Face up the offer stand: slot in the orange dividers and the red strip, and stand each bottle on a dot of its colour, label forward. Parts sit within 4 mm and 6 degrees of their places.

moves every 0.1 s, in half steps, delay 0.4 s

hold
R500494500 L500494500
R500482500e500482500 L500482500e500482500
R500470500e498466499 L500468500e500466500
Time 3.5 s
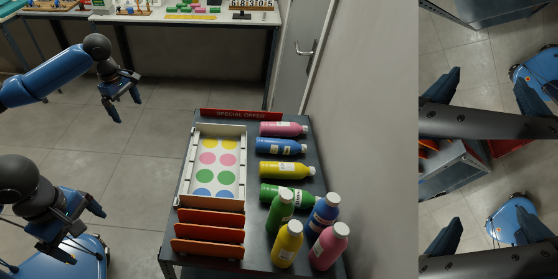C545 R431637315514599506465510407094e353603282 L429637425512599503451509414094e350599396

R500468500e498464499 L500468500e500466500
R498480499e500480500 L498482499e500480500
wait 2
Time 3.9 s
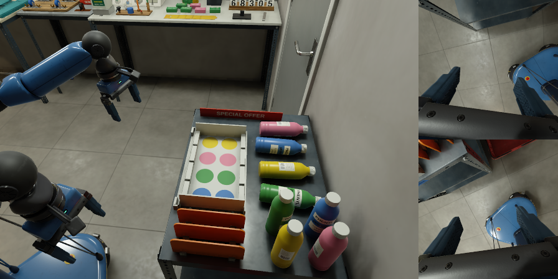C545 R431633315514599506465510407094e353599282 L429633425512599503451509414094e350595396

hold
hold
hold
B501501500
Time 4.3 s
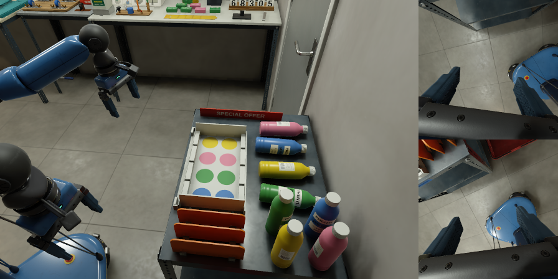C545 R431630315514599506465510407094e353597282 L429631425512599503451509414094e350593396

B503502498
B507505496
B510507493
B514510491
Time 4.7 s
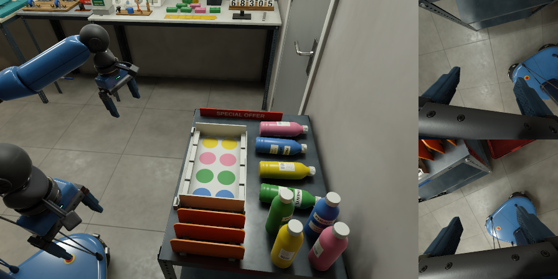C545 R431630315514599506465510407094e353597282 L429631425512599503451509414094e350593396

B518512490
B521515488
B523516486
B526518484
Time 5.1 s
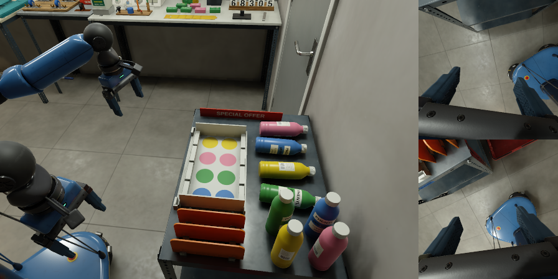C545 R434630317514599506463511408094e356597285 L434630427512599503449509415094e355593399

B529520483
B531522481
B533523480
B535524479
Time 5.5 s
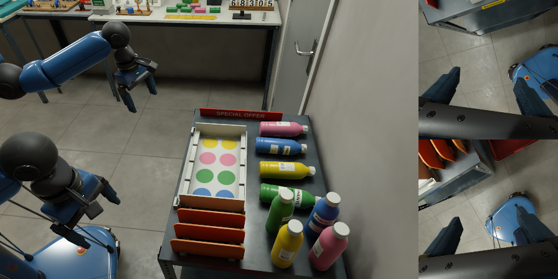C545 R441630322514599505459510409094e362597293 L446630432512599502445509417094e365593407

B537525478
B538526477
B539526476
B539526476
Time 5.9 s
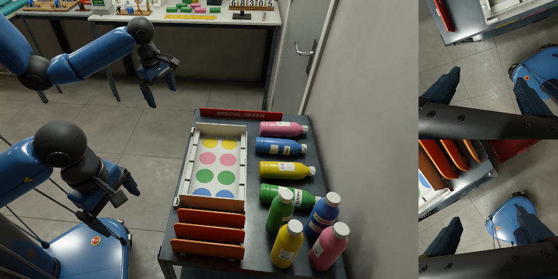C545 R452630328514599504454510412094e371597304 L463630438512599502440509420094e381593418

B539527477
B539527477
B539527476
B538526477
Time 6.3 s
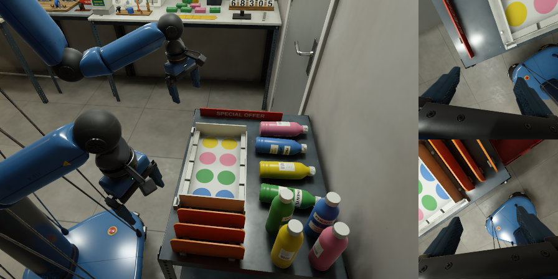C545 R465630334514599503448510415094e382597317 L485631443512599501435509425094e401593429

B536525478
B535524479
B534523479
B532522481
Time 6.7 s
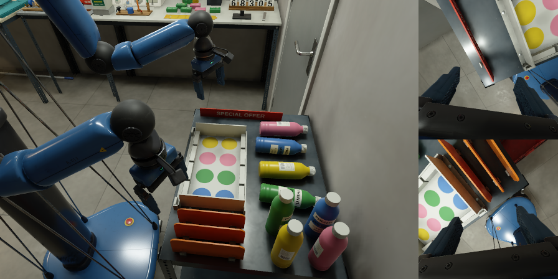C545 R479630340515599502442510419094e395597328 L506631447512599500430509430094e422593439

B529520482
B527519484
B524517485
B521515487
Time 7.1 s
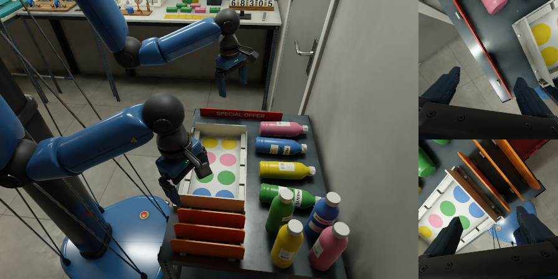C545 R491630344515599501437510423094e406597337 L525631448512599499425509434094e440593446

B518512489
B515510491
B511508493
B507506496
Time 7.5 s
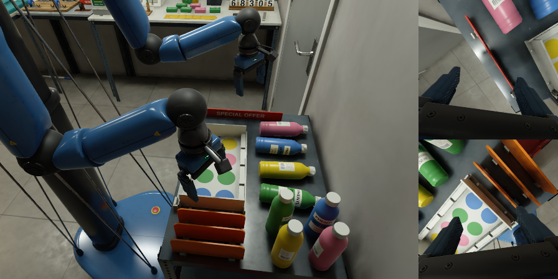C545 R500630346515599500433510426094e415597344 L538631449512599498422509438094e454593451

B504503498
hold
hold
hold
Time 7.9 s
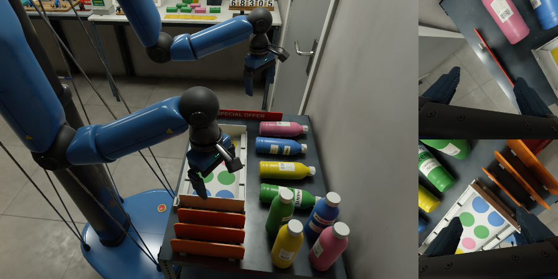C545 R504630347515599500432510428094e419597346 L545631449512599498421509439094e460593453

hold
hold
hold
R494502499504524498460 L480504500504526498460
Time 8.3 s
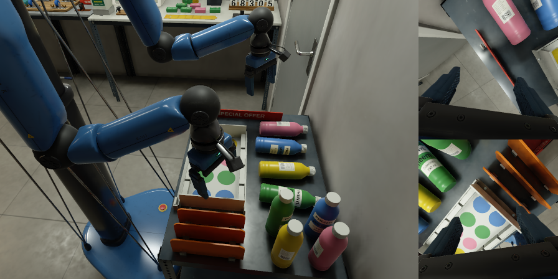C545 R504630347515599500432510428094e419597347 L545630449512599498421509439094e461593453

R487504493507550495460 L456506501507554493460
R481506490511566495460 L439508499509572491460
R477504489513576494500 L434508500511580491500
R477506489513580494500 L432510500513582490460
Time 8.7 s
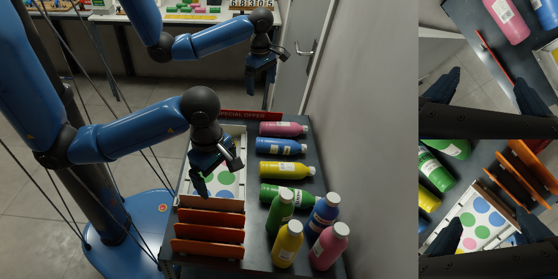C545 R504630347516599500427512433094e418597347 L544631449513599498416510446094e459593453

R481508490513578494460 L434512500515582490460
R483508492515578492460 L434514500517584490468
R481506490517580492468 L434512500519584490500
R480506488517580494500 L434510500519582490500
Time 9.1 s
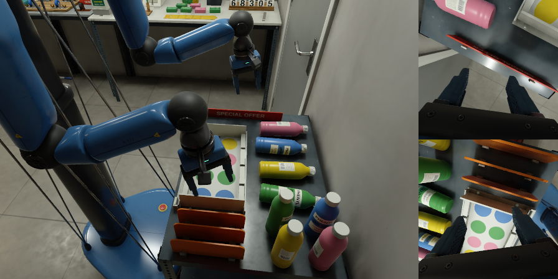C545 R499632345520598500403519483066e411597347 L530633449519598497402519502054e442597453

R481506490517578494500 L434510500521582489500
R479508490519578492500 L434512500523582489500
R479506490519578492500 L434512500523582489500
R481506490521576491500 L434512502525580491500
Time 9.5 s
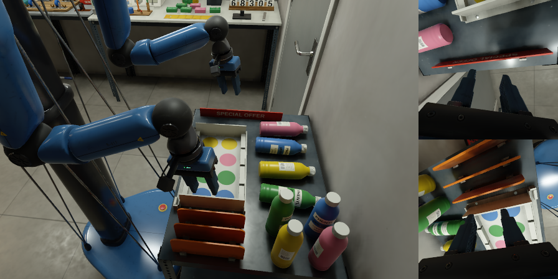C545 R495633342525597499412523543029e403595348 L515635449525597497424522561029e423596454

R480508488521576491500 L438510501525576491500
R481508490521576491500 L450508500519562492500
R483506490521572491500 L464506500513544494500
R485504492517558494500 L482504500508524497500
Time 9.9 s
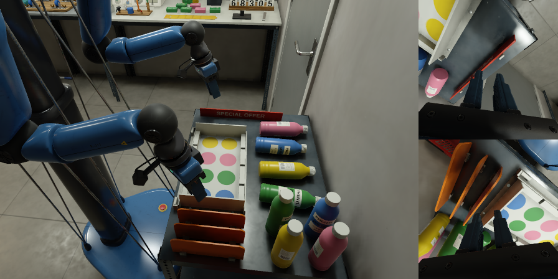C545 R491635340529596497453517587022e395593349 L500638449531595497476511597022e403592455

R489504495513542494500
R496502498508522497500
L500500500500500500500
R500500500500500500500
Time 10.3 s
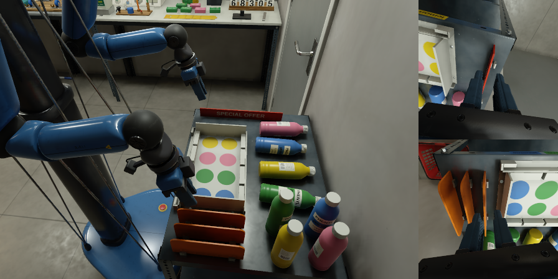C545 R487636338533594495504504600022e389591351 L492639449534594496511500599022e393587456

hold
R502502498
R520518496
R539536491500498500500
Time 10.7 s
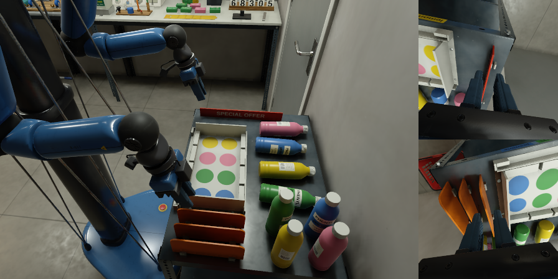C545 R486637338534594495514500599022e388591351 L492639449534594496512500599022e392587456

R545546491 L502500500
R539550491500498500500
R528550495
R518546496500498500492
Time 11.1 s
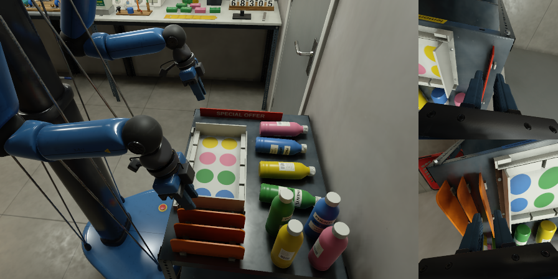C545 R490641337534594496513500599022e392592351 L492639449534594496512500599022e392587456

R510540499
R508532499
R504520500
hold
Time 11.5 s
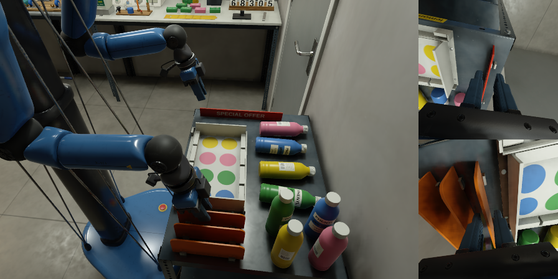C545 R497651336534594496512500599022e397594350 L492639449534594496512500599022e393587456

hold
R500498500500500500486
hold
hold
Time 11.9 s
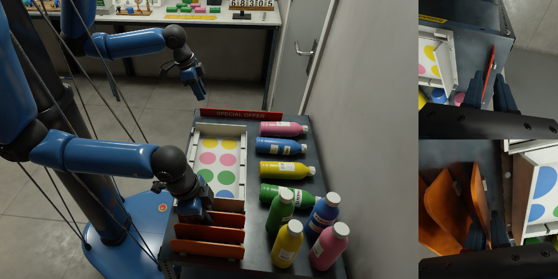C545 R498657335534594496511500599014e400594350 L492639449534594496512500599022e392587456

hold
hold
hold
R500466500
R500434504
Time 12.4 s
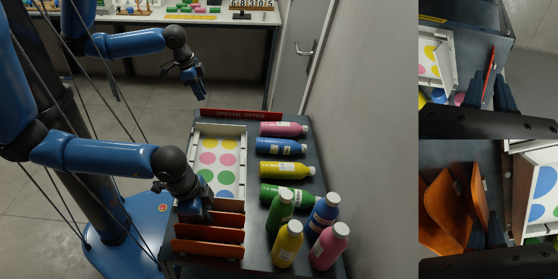C545 R498657335534594496511500599008e400595350 L492639449534594496512500599022e393587456

R501422526
R504428552
R507452578
R511482593
R512496601
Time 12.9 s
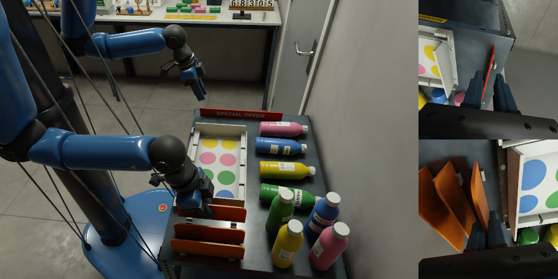C545 R498645338534594496512500599008e399594349 L492639449534594496512500599022e393587456

R510500606
R510502606
R510502606
R510500606
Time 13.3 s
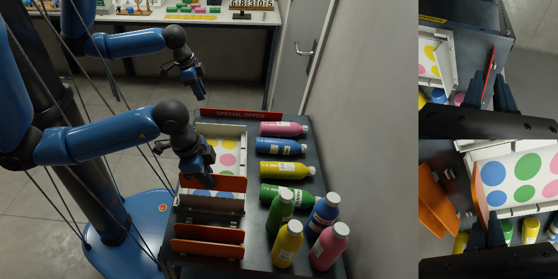C545 R500639357534594495512501599008e403595343 L492639449534594496512500599022e393587456

R510500604
R510502602
R509506596
R509520573
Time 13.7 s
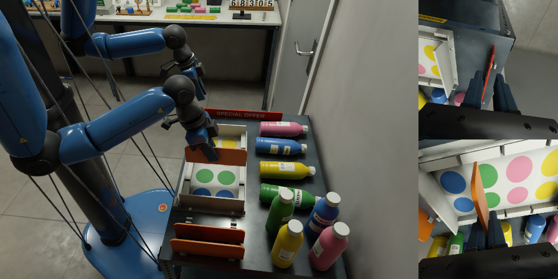C545 R503639380534594496512500599008e414597343 L492639449534594496512500599022e393587456

R506536548
R503544522
R499542506
R498526500
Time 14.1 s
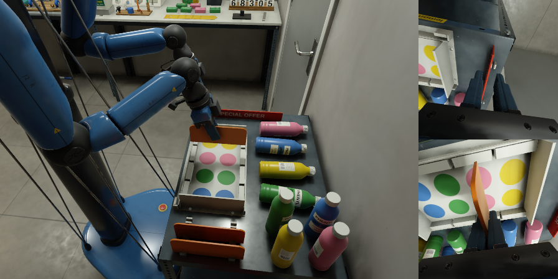C545 R505641400534594496512501599008e425597350 L492639449534594496512500599022e393587456

hold
hold
hold
R502500500
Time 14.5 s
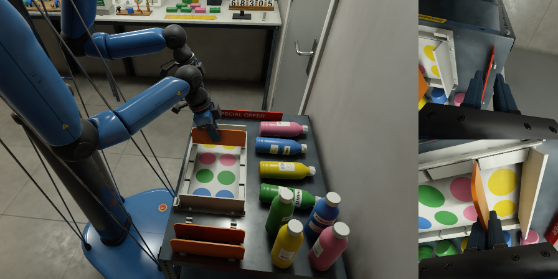C545 R505649403534594496511500599008e426597351 L492639449534594496512500599022e393587456

R502502500
R502504500
R500508500
R500510500
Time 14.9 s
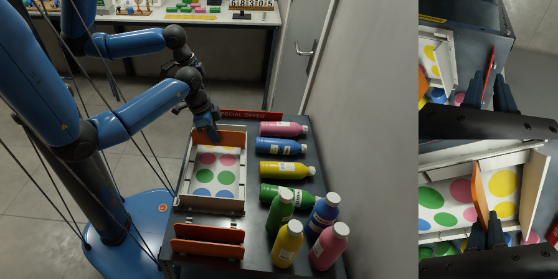C545 R505650403534594496511500599008e426597351 L492639449534594496512500599022e393587456

R500510500
R500510500
R500510500
R500510500
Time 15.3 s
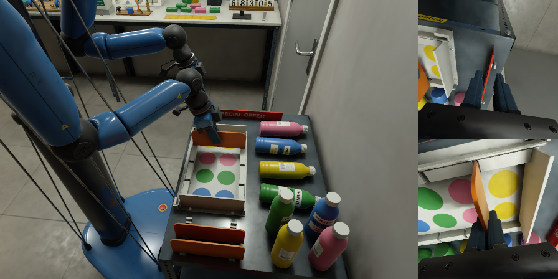C545 R505651403534594496511500599008e426597351 L492639449534594496512500599022e393587456

R500510500
R498512500
R498510500
R500506500
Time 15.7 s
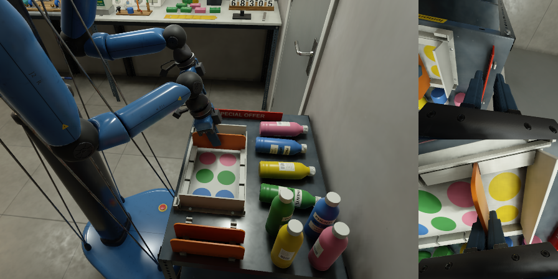C545 R505654403534594496511500599008e426597351 L492639449534594496512500599022e393587456

hold
hold
R500502500500500500514
hold
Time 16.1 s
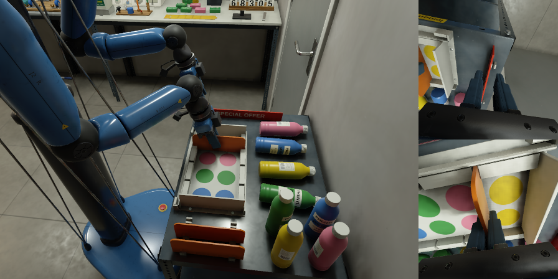C545 R505656403534594496511500599008e426597351 L492639449534594496512500599022e393587456

hold
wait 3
R500488500
R500458500
R500430496500500502500
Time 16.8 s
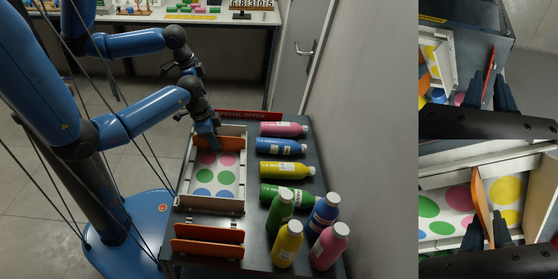C545 R505656403534594496511500599022e426597351 L492639449534594496512500599022e393587456

R497412488500500504500
R491418473
R483454438500500504500
R477488406
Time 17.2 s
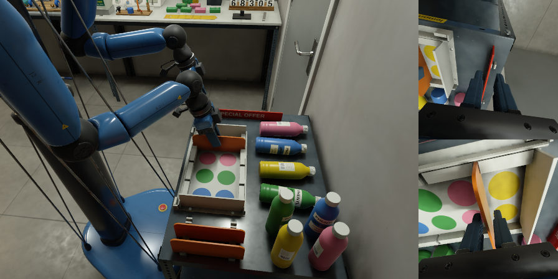C545 R505648402533594496511500599022e426597351 L492639449534594496512500599022e393587456

R473502394498500502500
R473504394498500502500
R474504396500502504500
R474504396
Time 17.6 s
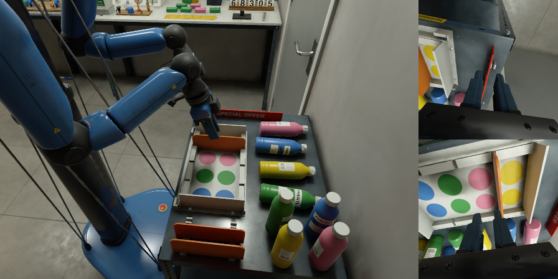C545 R502637390531595497511499599022e420597346 L492640449534594496512500599022e393587456

R474504398498500502500
R476504398498500502500
R476504396498500504500
R473504394
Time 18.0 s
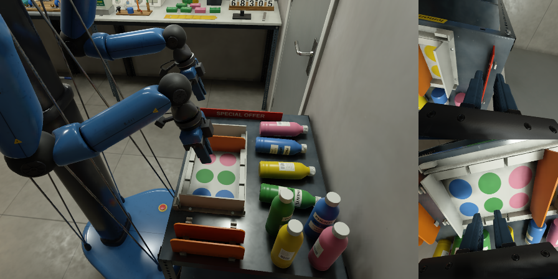C545 R496637367529596497512499599022e406596341 L492639449534594496512500599022e393587456

R474504396498500502500
R477504404
R483504423498502502500
R488504447
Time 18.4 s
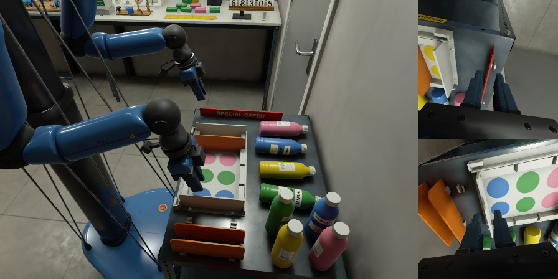C545 R491638347526596498511499599022e397594345 L492639449534594496512500599022e393587456

R495502474498500502500
R499500492
hold
R500500500
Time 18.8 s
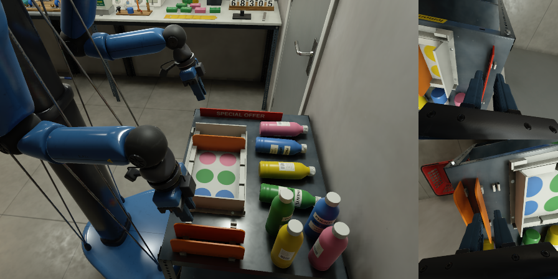C545 R486639328525597497512500599022e396593355 L492639449534594496512500599022e392587456

R506504499500500498500
R524520497499500492500
R540534495499500488500
R542542495499500488500
R534544496499500490500
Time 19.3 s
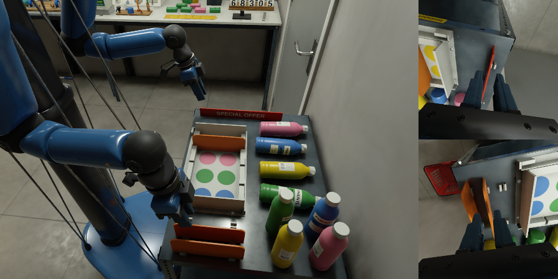C545 R486639327525597497512500599022e397593355 L492639449534594496512500599022e393587456

R524544497
R514540498500500498492
R508536499500500498500
R506528499
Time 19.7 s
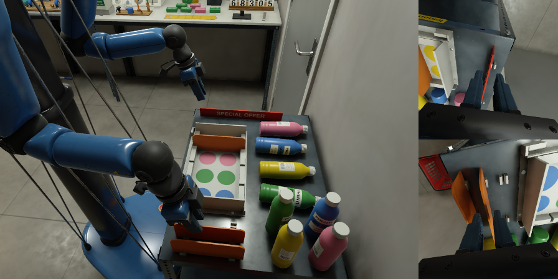C545 R494647326532595496512500599022e400594354 L492639449534594496512500599022e393587456

R504514500
hold
hold
R498500500500500500486
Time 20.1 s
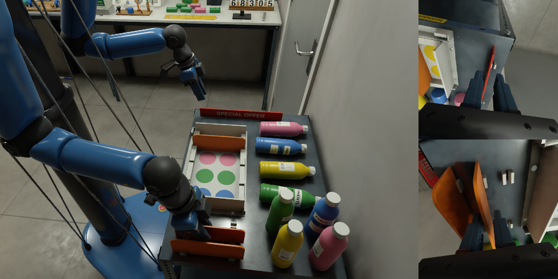C545 R497656325534594496512500599022e401595353 L492639449534594496512500599022e393587456

R498500500
hold
hold
hold
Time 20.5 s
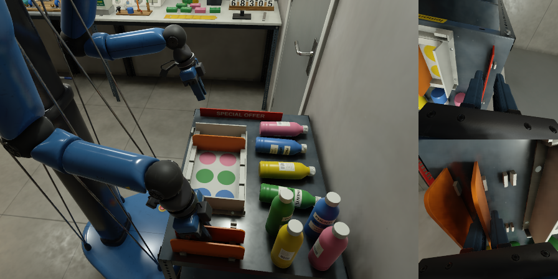C545 R497657325534594496511500599008e402595353 L492639449534594496512500599022e393587456

hold
R500466500
R501432506
R503420528
R507428556
R508454582
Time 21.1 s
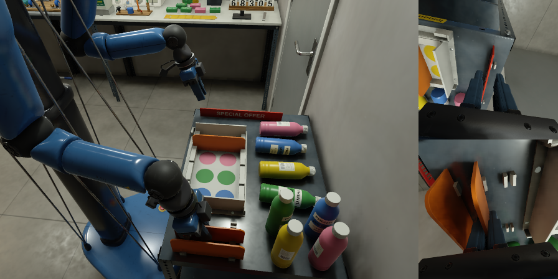C545 R497656325534594496511500599008e401595353 L492639449534594496512500599022e393587456

R510484600
R511498607
R511500609
R511502609
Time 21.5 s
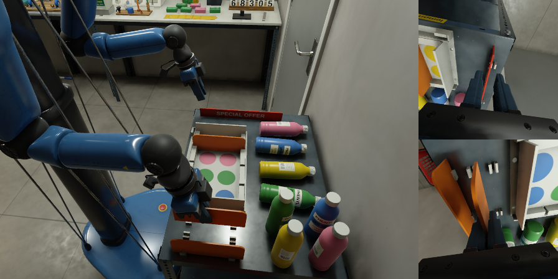C545 R498640334534594495512501599008e399594349 L492639449534594496512500599022e393587456

R511502609
R511502607
R510506602
R507522580
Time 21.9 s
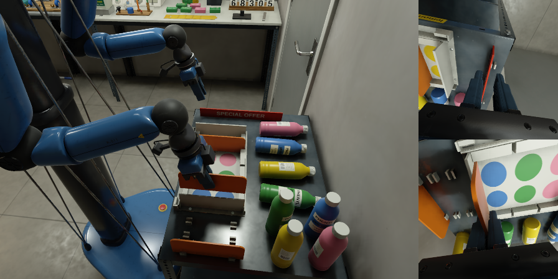C545 R500639357534594495512501599008e404595342 L492639449534594496512500599022e393587456

R506538554
R503546526
R499542508
R498526500
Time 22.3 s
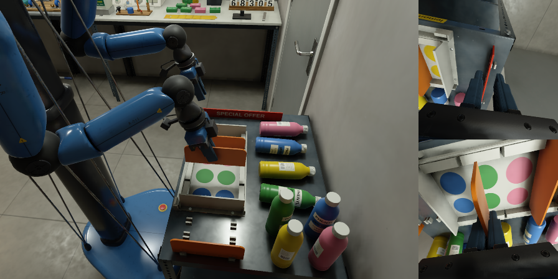C545 R502640379534594495512501599008e414597343 L492639449534594496512500599022e393587456

hold
hold
hold
R502500502
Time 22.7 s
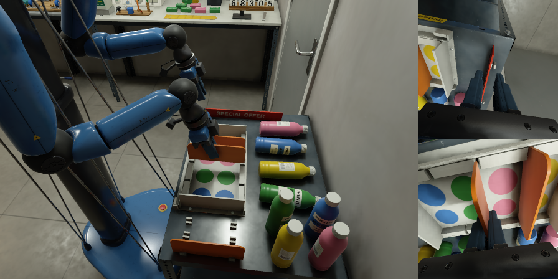C545 R503649384534594496512500599008e416597343 L492639449534594496512500599022e393587456

R502502502
R502506500
R500508500
R500510500
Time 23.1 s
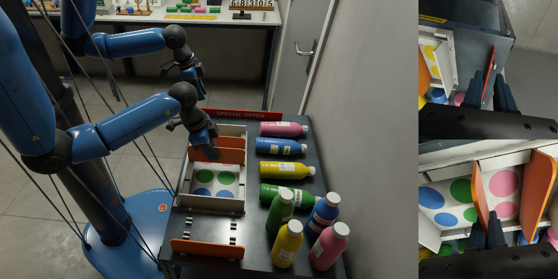C545 R503650384534594496512500599008e416597343 L492639449534594496512500599022e392587456

R500510500
R500510500
R500510500
R498512500
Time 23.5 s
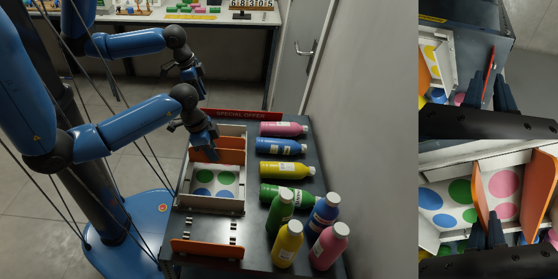C545 R503652384534594496512500599008e416597343 L492639449534594496512500599022e393587456

R498512500
R500510500
R500510500
hold
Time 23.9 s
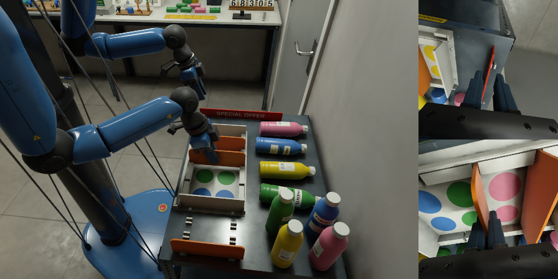C545 R503654384534594496512500599008e416597343 L492639449534594496512500599022e393587456

R500502500
hold
hold
R500502500500500500514
